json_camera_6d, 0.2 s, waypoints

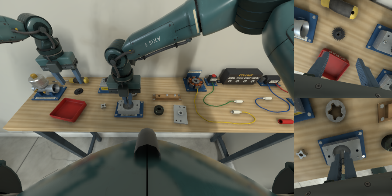R -78 12 477, 0 64 77, 100 1 0, 8. L -325 -73 495, 0 65 76, 99 -9 8, 62. Base. Head 0 50. Camera 1336, 0 -64 -77
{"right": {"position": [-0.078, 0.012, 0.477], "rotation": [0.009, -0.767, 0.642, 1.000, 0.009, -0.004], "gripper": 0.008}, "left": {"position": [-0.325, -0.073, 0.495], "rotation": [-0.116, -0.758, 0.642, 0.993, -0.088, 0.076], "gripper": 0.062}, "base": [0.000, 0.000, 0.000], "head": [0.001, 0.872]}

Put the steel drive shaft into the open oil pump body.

{"right": {"position": [-0.078, 0.016, 0.482], "rotation": [0.008, -0.768, 0.641, 1.000, 0.008, -0.003], "gripper": 0.000}, "left": {"position": [-0.325, -0.073, 0.495], "rotation": [-0.116, -0.758, 0.642, 0.993, -0.088, 0.076], "gripper": 0.062}, "base": [0.000, 0.000, 0.000], "head": [0.001, 0.871]}
